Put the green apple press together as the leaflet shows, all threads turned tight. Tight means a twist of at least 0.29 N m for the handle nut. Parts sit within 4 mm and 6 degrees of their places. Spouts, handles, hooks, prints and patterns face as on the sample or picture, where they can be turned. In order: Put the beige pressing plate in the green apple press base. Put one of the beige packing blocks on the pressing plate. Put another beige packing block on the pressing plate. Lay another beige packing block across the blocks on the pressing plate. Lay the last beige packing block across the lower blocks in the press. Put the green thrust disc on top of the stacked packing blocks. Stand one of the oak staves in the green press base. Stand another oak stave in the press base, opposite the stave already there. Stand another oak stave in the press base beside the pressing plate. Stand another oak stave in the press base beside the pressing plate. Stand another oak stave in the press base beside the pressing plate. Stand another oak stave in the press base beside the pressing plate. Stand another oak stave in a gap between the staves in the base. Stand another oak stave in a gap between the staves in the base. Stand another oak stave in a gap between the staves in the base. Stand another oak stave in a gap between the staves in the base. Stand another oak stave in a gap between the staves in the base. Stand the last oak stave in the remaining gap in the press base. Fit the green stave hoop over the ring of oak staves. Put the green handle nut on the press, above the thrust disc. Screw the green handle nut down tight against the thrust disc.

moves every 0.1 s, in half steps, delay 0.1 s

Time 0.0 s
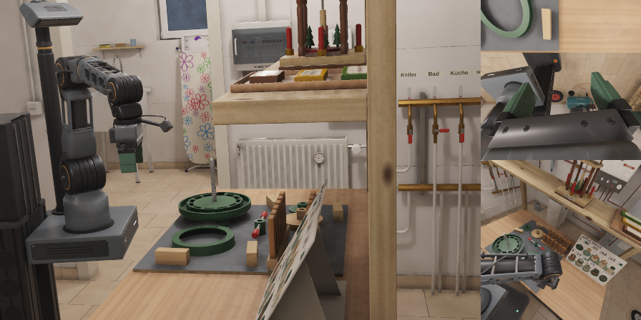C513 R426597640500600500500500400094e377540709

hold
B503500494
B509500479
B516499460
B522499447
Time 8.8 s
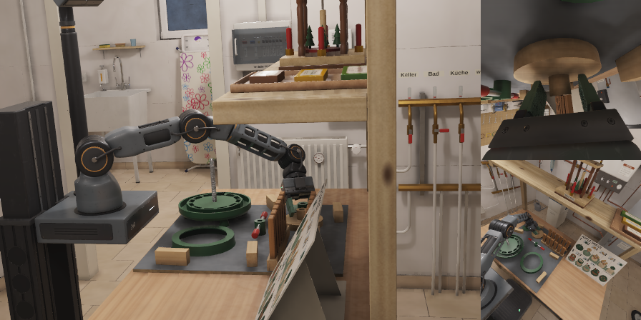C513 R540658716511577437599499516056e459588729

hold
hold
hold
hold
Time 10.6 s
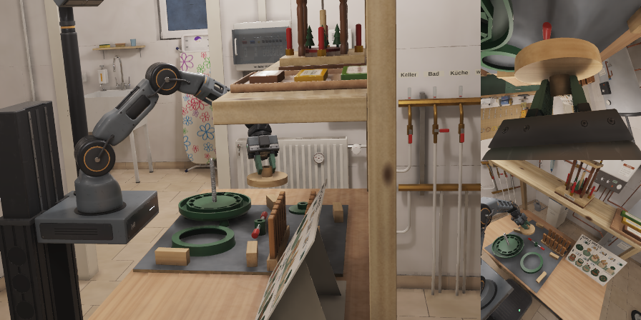C513 R512624728511577437599499516031e436548731

R426424532
R432428530
R447444525
R465462516
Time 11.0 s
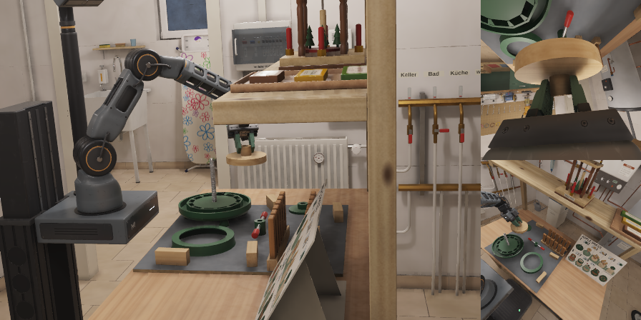C513 R496608734510577436599500516031e422537731

R484482508
hold
hold
hold
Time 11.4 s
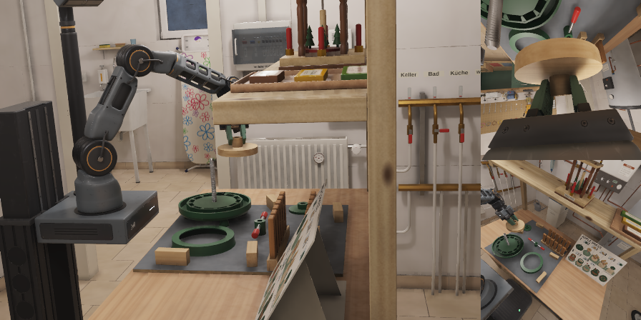C513 R491603737510576436599500515031e418535730

R487500506
R470500512
R446500521
R429502527
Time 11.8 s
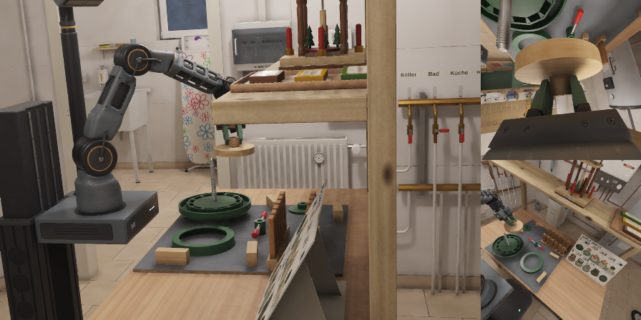C513 R487603738510576436599500515031e416534730

R426504530
R431506528
R454514520
R476522510
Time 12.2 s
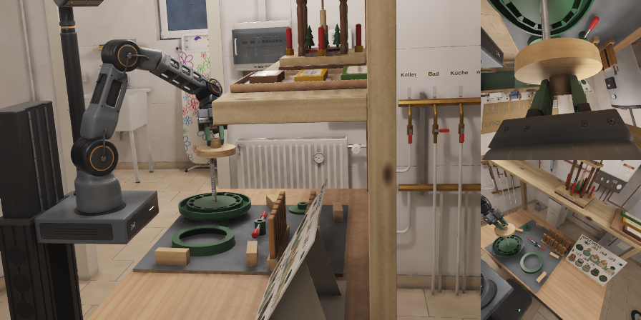C513 R472605744510576436599500516031e408530729

R491528503
R498528501
R500528500
R499542498500500500500
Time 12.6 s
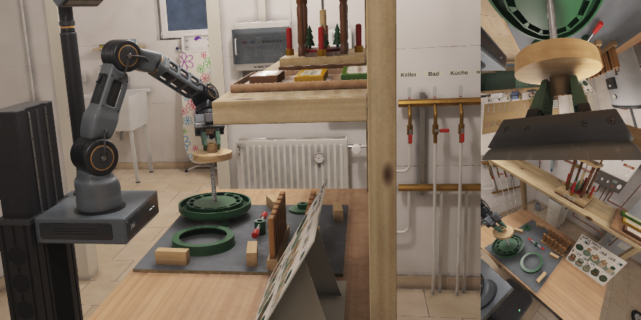C513 R470608745511576436599500516031e408531731

R501562497
R500578494
R508578493
R506502500501500502500
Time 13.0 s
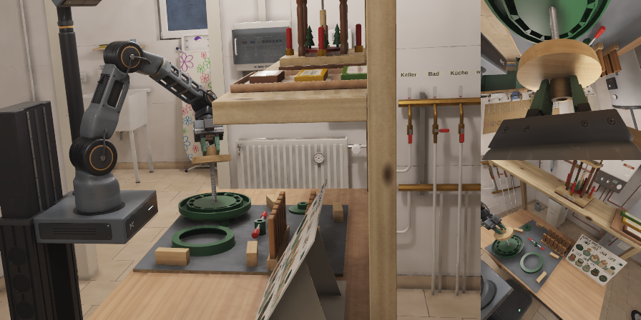C513 R469613746511575435599499516031e410532733

R509502501499500503500
hold
R507502502499498498500
hold
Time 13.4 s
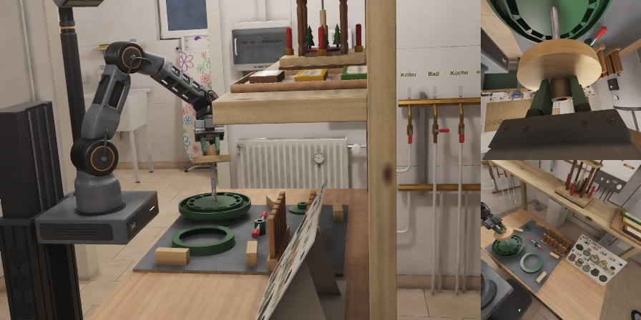C513 R470613746508576435599501514031e410532733

hold
R506502500
R504500501
R502500499
R502496499
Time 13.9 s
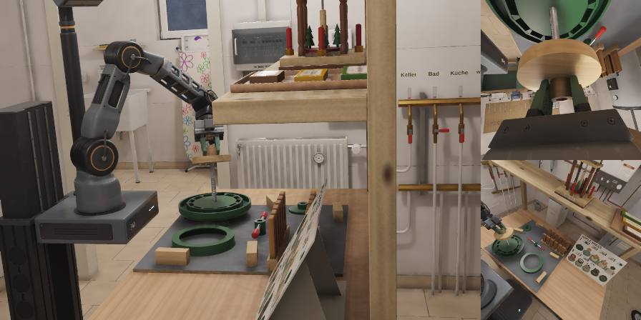C513 R469613746510576435599500515031e410532732

R504488499
R505474496
R504464494
R508462493501500497500
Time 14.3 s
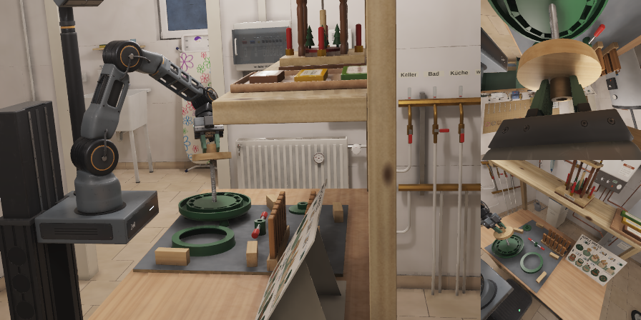C513 R470610746510576435599500515031e409531732

R512468492
R520476491
R541486484
R561492475
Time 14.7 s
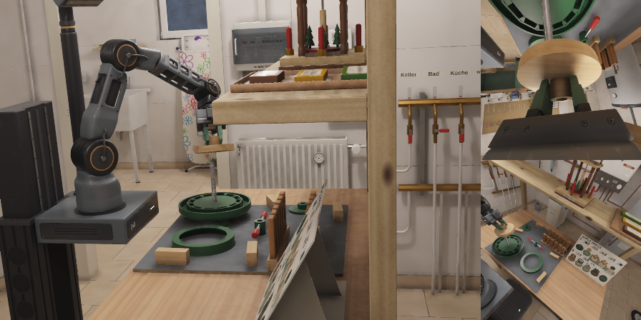C513 R473604744511576436599499515031e407530729

R574494470
R574494470
R557496476
R537498485
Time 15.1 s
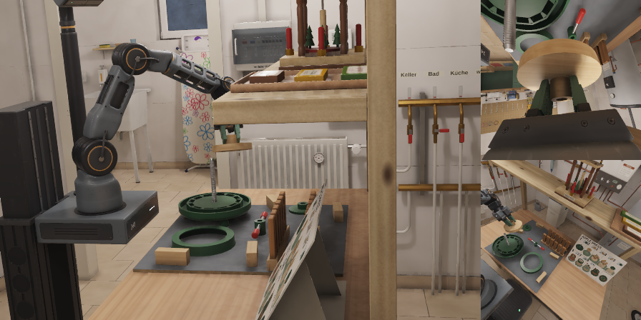C513 R488603738510576436599499515031e415533730

R515498495
hold
hold
R500498500
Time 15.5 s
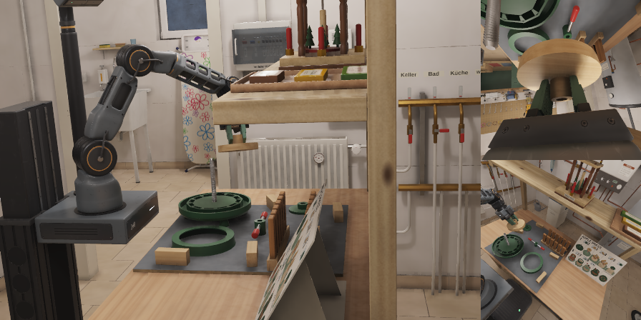C513 R492603737511576436599499515031e418535730

R498500501
R485502505504500501500
R469504513511500501500
R446506521518500502500
R429508529522500503500
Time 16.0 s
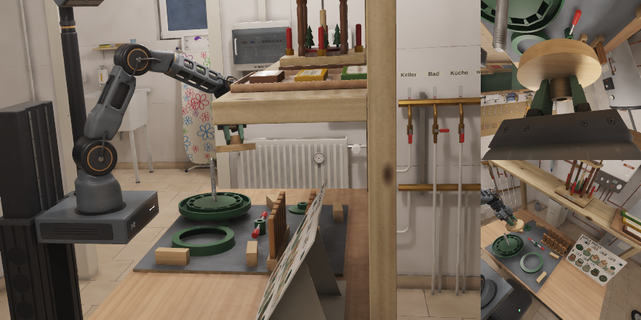C513 R488603738511578439599499515031e415533729

R424508531523500505500
R429512529523500505500
R453518518516500503500
R476524510507500502500
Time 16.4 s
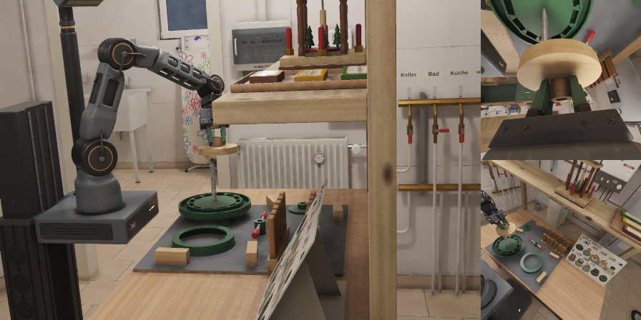C513 R473606744509587452599499516031e405529725

R491528505503500501500
R498530501
R499530498
R499542498
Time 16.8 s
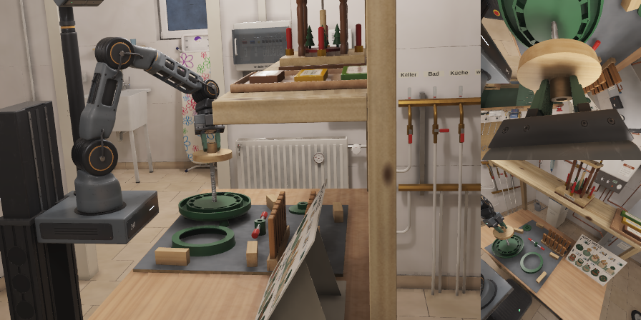C513 R470610745508589455599499516031e404528725

R499564498
R500584494
R504500499500500500500
hold
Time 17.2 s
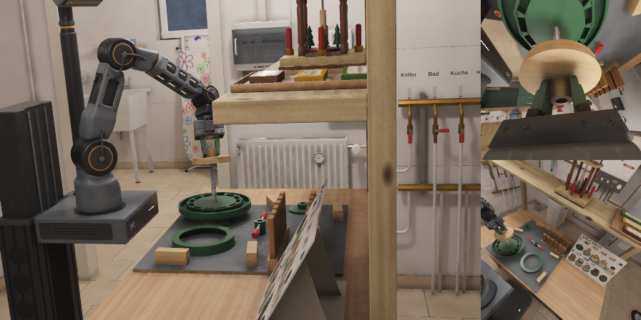C513 R469615745507589455599500515031e406529726

hold
hold
hold
R504498501
R504488501
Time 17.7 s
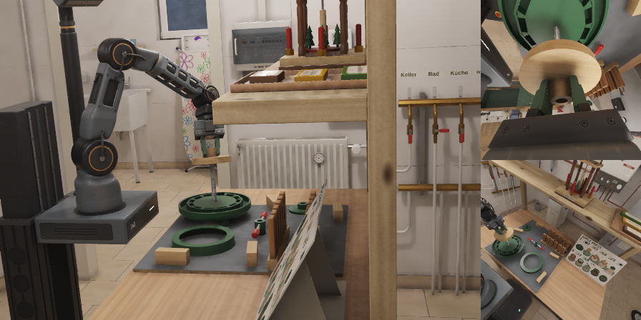C513 R469615745507589455599500515031e406529726

R506478498
R506464498
R507460495
R513464494
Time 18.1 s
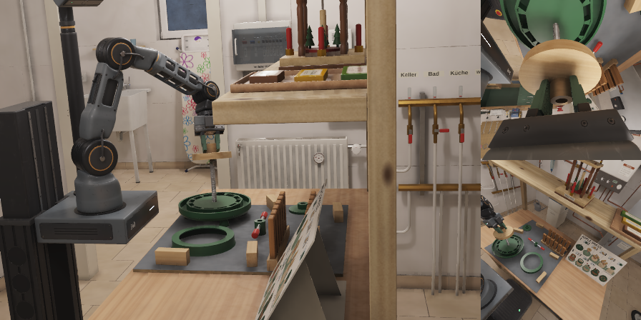C513 R470610745507589455599500515031e405529726

R519474493499500498500
R540484486
R562488476
R575490472
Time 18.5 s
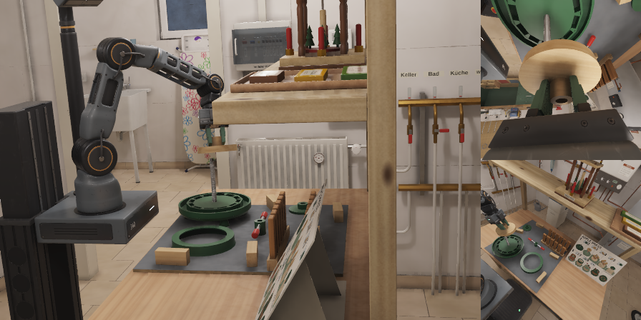C513 R474605744508589455599499515031e405529725

R576490474
R559492480
R538496487
R517498494
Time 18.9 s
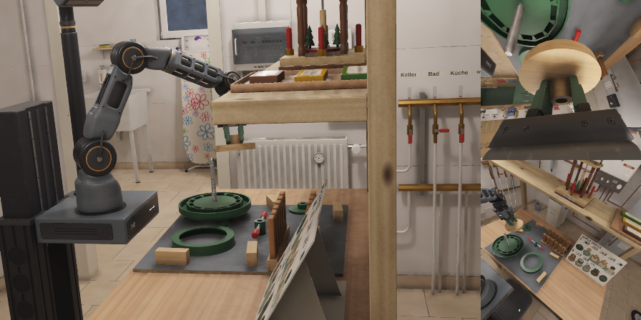C513 R490604738508589455599499515031e414532726

R504498499
hold
hold
R487500505503500501500
R470504510507500502500
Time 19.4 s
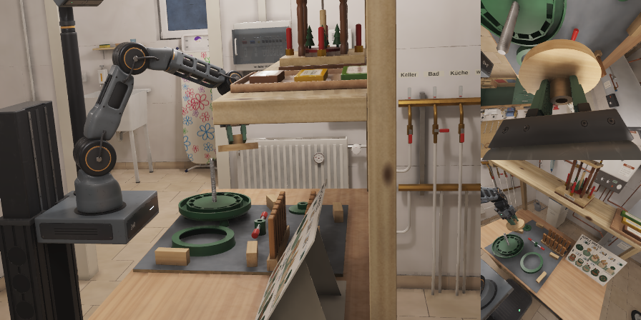C513 R492603738508589454599499515031e416533726

R445506519513500502500
R428508525518500502500
R423510527518500504500
R428512525518500504500
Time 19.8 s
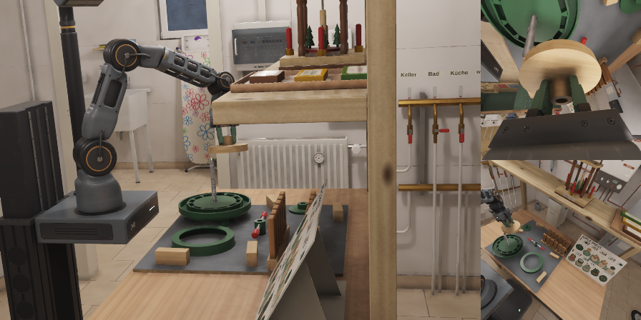C513 R481605741507592462599499516031e408529724

R452518519511500502500
R474524509507500502500
R491528503
R498528501
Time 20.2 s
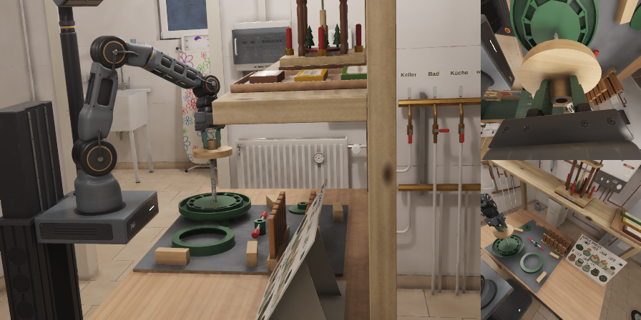C513 R470609745505596471599499516031e401527721

R500528500
R503534503
R503540501
R503550503
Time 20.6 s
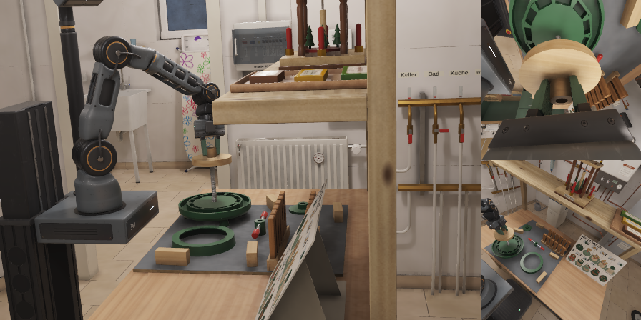C513 R470615745505596471599500515031e403528723

R503562503
R503568503
R504572505
R501572504
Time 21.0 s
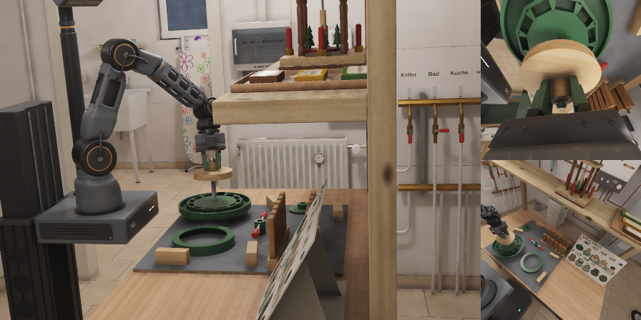C513 R470628745505596471599500515031e409530726

R501566504
R501502502
R501500502498500501500
hold
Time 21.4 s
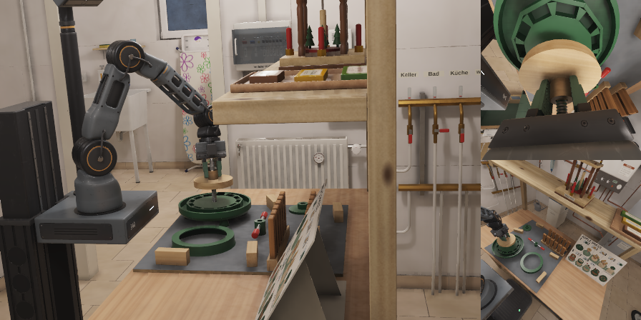C513 R470633745505596472599499515031e411531727

hold
hold
R501486502
R501472502
R503460501
